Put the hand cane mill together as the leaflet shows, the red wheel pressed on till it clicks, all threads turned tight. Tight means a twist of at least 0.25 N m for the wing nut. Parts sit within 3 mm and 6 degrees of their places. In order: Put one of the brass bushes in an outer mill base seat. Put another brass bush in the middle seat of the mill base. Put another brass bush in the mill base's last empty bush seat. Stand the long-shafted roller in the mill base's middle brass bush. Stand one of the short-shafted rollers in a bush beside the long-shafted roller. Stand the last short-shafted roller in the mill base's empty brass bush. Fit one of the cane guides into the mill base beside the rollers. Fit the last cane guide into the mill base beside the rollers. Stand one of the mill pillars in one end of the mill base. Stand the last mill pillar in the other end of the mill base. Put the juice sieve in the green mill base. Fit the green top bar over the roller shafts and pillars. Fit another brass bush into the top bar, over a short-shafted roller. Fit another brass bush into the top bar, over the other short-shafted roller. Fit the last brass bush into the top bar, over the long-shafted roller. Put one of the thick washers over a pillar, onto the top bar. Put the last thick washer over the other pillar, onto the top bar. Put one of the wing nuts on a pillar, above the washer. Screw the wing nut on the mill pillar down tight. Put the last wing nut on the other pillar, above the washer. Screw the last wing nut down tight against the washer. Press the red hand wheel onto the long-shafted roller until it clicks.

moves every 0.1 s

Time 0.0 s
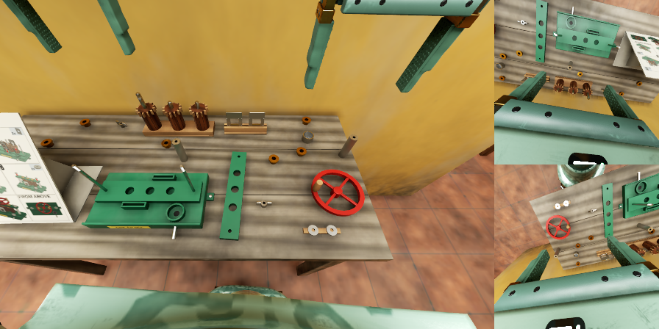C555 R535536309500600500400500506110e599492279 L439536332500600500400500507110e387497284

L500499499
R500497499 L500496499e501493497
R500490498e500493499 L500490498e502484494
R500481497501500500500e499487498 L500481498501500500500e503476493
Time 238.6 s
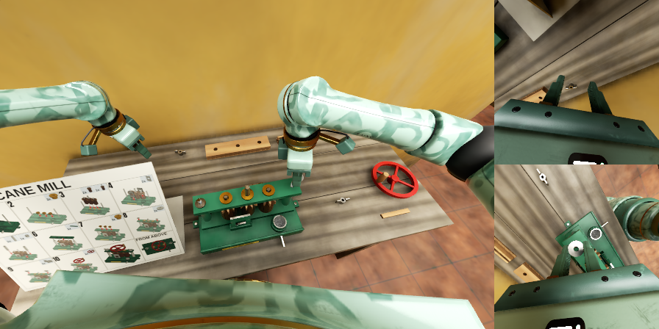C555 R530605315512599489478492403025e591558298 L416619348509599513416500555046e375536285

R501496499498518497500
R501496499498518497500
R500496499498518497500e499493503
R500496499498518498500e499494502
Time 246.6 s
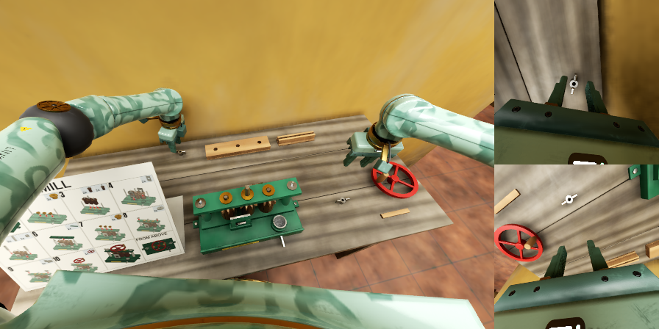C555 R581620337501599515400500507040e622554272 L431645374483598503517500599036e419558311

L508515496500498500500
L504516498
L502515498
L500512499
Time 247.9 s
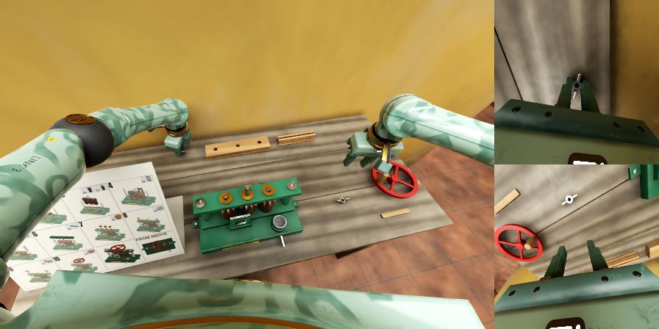C555 R581620337501599514400500507040e622554272 L432652373483598502515500599017e425564310

L502481497e482481503
L506471489e471470503
L511465477500501500500
L515464469500502500500
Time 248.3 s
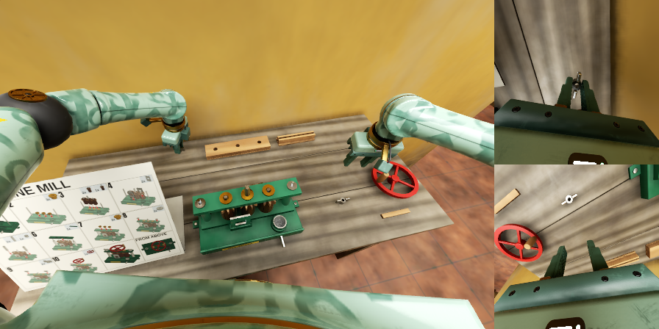C555 R581619337500599514400500507040e622554272 L436639366482598504517499599017e413552311

L517466464499503500500
L519469462499503500500
L520471461499502500500
L520473461499502500500
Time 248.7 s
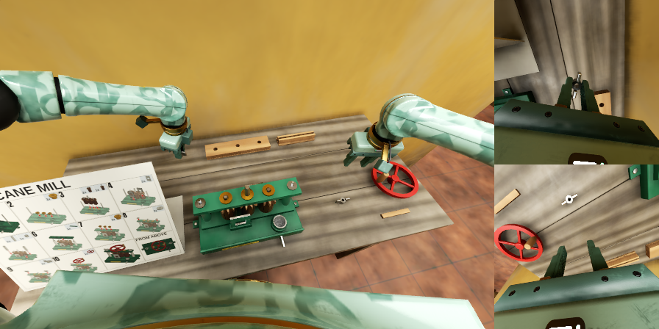C555 R581619337500599514400500507040e622554272 L444626350483598504520499598017e403541309

L521474460499503500500e493477497
L521474459499503500500e496477498
L521474460499503500500e499478499
L520474460499503500500
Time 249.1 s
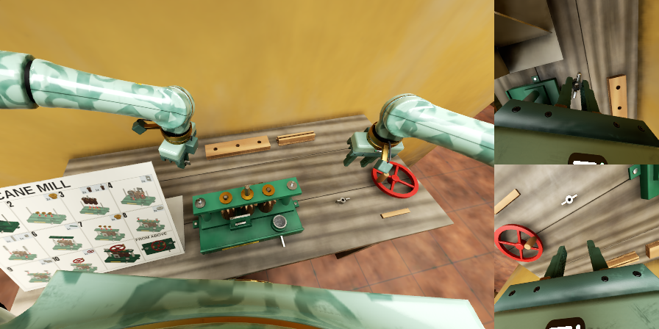C555 R581619337500599514400500507040e622554272 L452615333483598505525499597017e400531307

L521474460499502500500
L521475459499502500500
L522476459499503500500
L522479458499503500500
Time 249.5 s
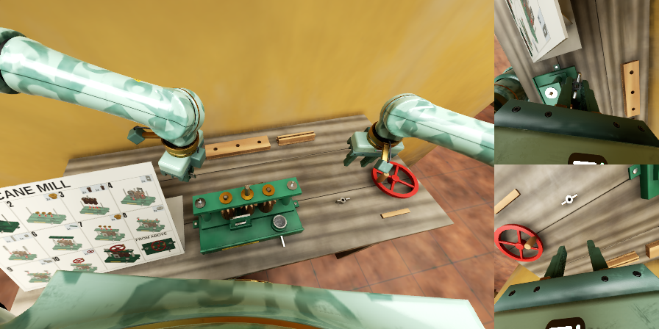C555 R581619337501599514400500507040e622554272 L461605315483598506529500596017e404522308

L522484459500503500500
L518496466500503500500
L513508476
L506512488
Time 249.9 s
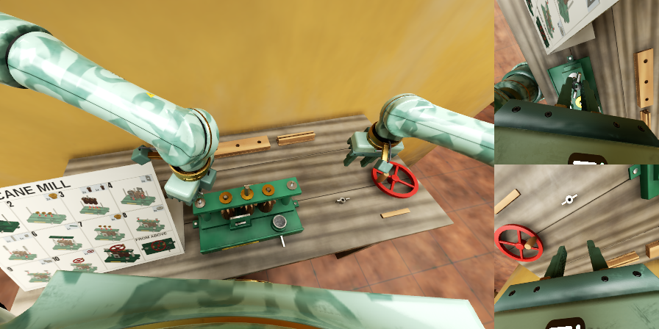C555 R581619337501599514400500507040e622554272 L467605303483598506532500595017e412518311

L502510496
L500507499
L500504499
hold
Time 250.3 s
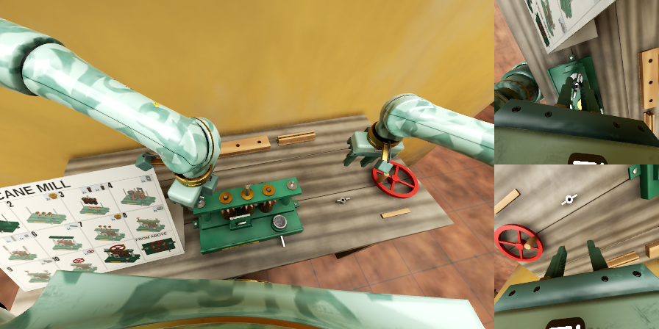C555 R581619337501599515400500507040e622554272 L468607302483598506532500595017e413521312

hold
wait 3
L501502501502500500500
L501504501504500500500
L501505500
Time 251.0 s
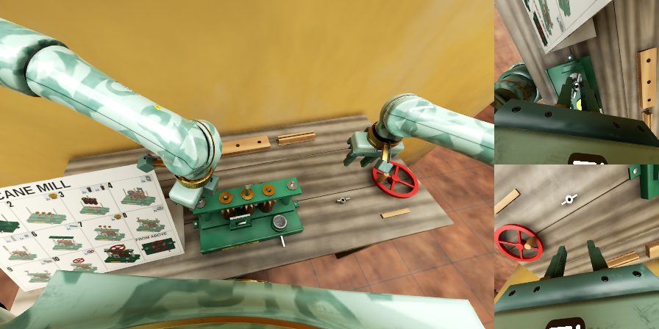C555 R581619337501599514400500507040e622554272 L468608303483598508532497595017e414521312

L501505500
L501505500
L501505500
L501506499
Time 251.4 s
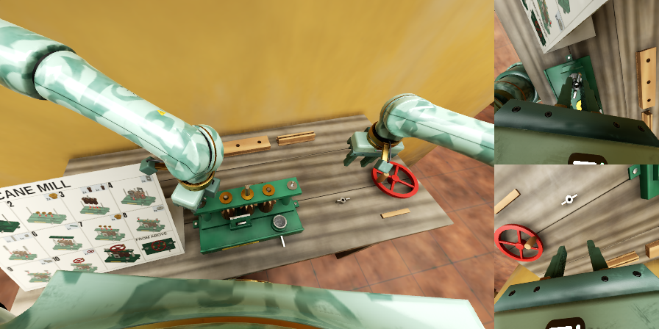C555 R581619337501599515400500507040e622554272 L468610303483598509532497595017e416522313

L501507499
hold
L500508499
hold
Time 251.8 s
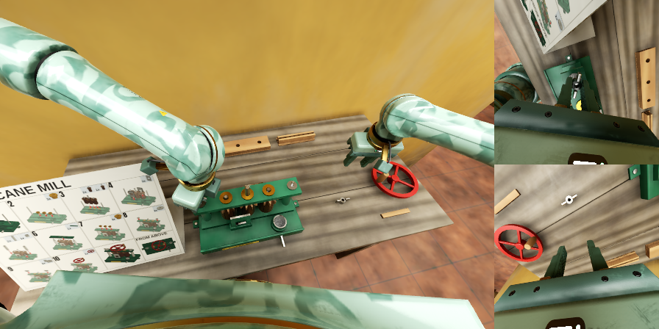C555 R581619337501599515400500507040e622554272 L468610303482598510532496595017e416522313

hold
hold
L500502500
L500497500500500500500
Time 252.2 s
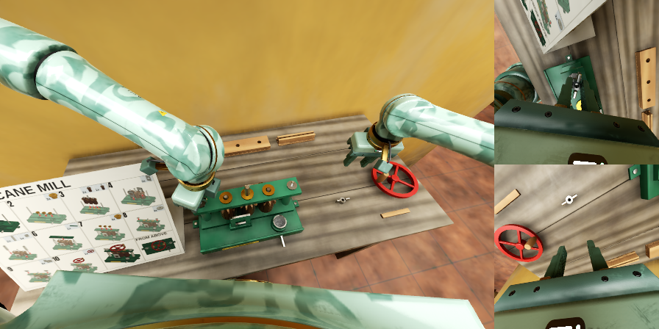C555 R581619337501599515400500507040e622554272 L468610303483598509532497595017e416522313

L500496499
hold
hold
hold
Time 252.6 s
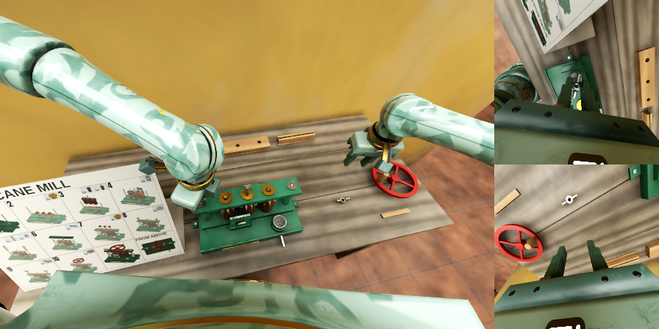C555 R581619337501599515400500507040e622553272 L468609303482598510532496595017e416522313

hold
hold
L499500500
L498501500
L498503500
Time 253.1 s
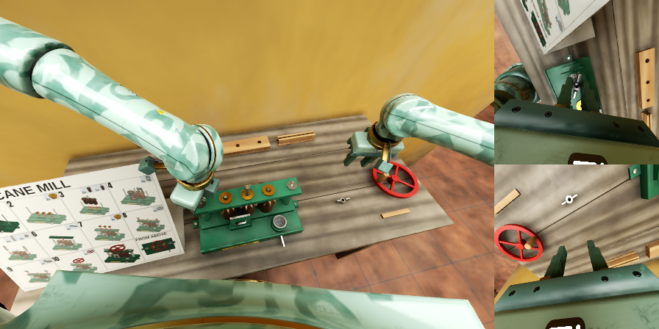C555 R581619337501599515400500507040e622553272 L468609303482598510532496595017e415522313

L500504500
L501504500
L501504500
hold
L500505500
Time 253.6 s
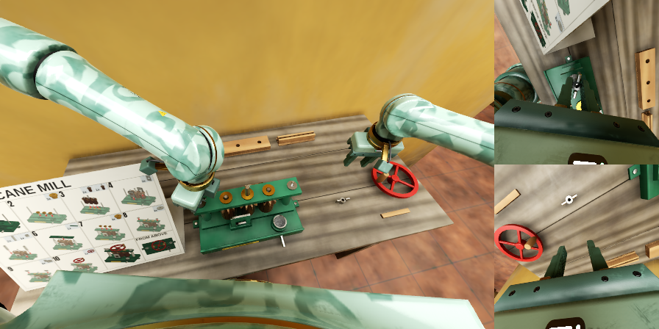C555 R581619337501599515400500507040e622554272 L468610303482598510532496595017e416522313

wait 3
L500503500
L500502500
L501501500
L502501501
L501501502
L499501502
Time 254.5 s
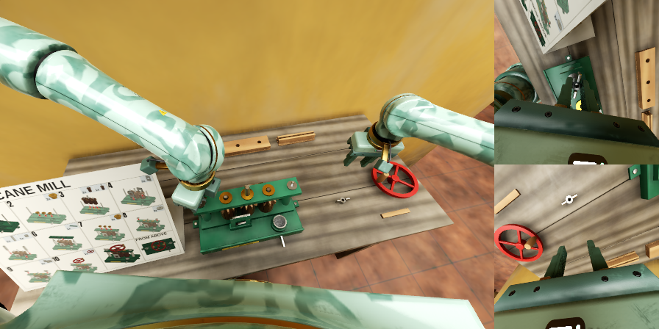C555 R581619337501599515400500507040e622554272 L468610303482598510532497595017e416522313

L498501501
L497501500
L497502498
L498502497
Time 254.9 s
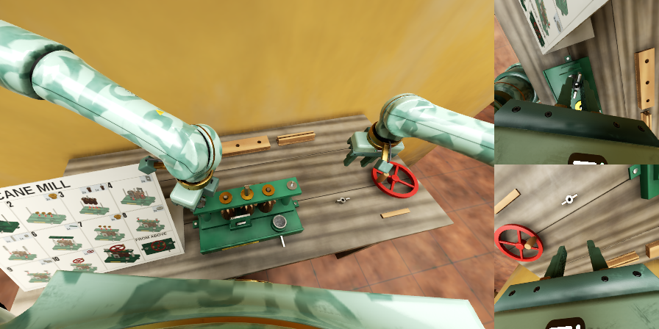C555 R581619337500599515400500507040e622554272 L468610304483598510532496595017e415522312

L499502496
L501502496
L502502497
L502502499500500500500
